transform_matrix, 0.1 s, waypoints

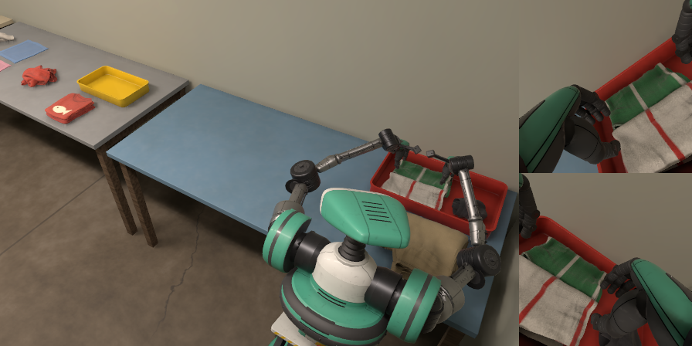R 741 -112 164, 9 11 -99, 99 8 9, 41, tips 15 19 124, 21 74 125, 4 75 125, -12 75 122, -27 77 109. L 739 62 162, 10 -10 -99, -99 3 -10, 41, tips 15 -19 125, 21 -75 125, 4 -74 126, -12 -75 122, -27 -77 109. Base. Camera -604 -204 1296, 59 43 -68, 57 -82 -3
right matrix: -0.086 0.993 0.086 0.741 0.991 0.076 0.110 -0.112 0.103 0.095 -0.990 0.164; gripper: 0.041; thumb: 0.015 0.019 0.124; index: 0.021 0.074 0.125; middle: 0.004 0.075 0.125; ring: -0.012 0.075 0.122; little: -0.027 0.077 0.109
left matrix: -0.042 -0.995 0.095 0.739 -0.994 0.032 -0.101 0.062 0.098 -0.099 -0.990 0.162; gripper: 0.041; thumb: 0.015 -0.019 0.125; index: 0.021 -0.075 0.125; middle: 0.004 -0.074 0.126; ring: -0.012 -0.075 0.122; little: -0.027 -0.077 0.109
base: 0.000 0.000 0.000

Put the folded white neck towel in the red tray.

right matrix: -0.087 0.993 0.076 0.734 0.991 0.078 0.110 -0.112 0.104 0.084 -0.991 0.169; gripper: 0.040; thumb: 0.015 0.020 0.124; index: 0.021 0.075 0.125; middle: 0.004 0.075 0.126; little: -0.028 0.077 0.109
left matrix: -0.041 -0.996 0.085 0.732 -0.994 0.032 -0.102 0.061 0.099 -0.089 -0.991 0.167; middle: 0.003 -0.075 0.126; little: -0.028 -0.076 0.109
